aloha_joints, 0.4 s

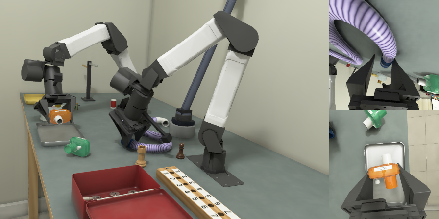R joints 21 35 81 57 63 101, 442 -31 63, -6 47 -88, 98 19 4, 67. L joints 38 -11 142 22 66 -19, 235 95 20, 8 -57 -82, 90 40 -19, 46. Camera 523 897 329, -43 -88 -22, -90 42 10
[0.656, -0.194, 2.478, 0.387, 1.157, -0.337, 0.62, 0.360, 0.616, 1.414, 0.987, 1.092, 1.759, 0.89]

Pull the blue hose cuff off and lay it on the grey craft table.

[0.698, -0.308, 2.283, 0.736, 1.359, -0.322, 0.62, 0.360, 0.655, 1.496, 0.873, 1.092, 1.759, 0.75]
